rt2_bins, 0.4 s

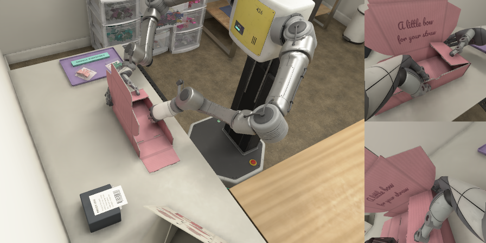R 667 -100 80, 12 92 -38, 90 -26 -35, 104, tips 8 -16 129, 25 121 130, 6 112 133, -12 122 126. L 567 26 53, -13 -47 -87, -99 11 9, 0, tips 17 -40 134, 25 -53 134, 6 -53 133, -11 -53 130. Base. Camera 1047 841 1095, -41 -52 -75, -86 50 11

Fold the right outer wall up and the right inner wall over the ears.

0 126 130 123 119 108 122 0 128 128 128 128 128 128 128 128 128 128 128 128 128 128 128 128 128 128 254 128 128 128 128 128 128 128 128 128 128 128 128 128 128 128
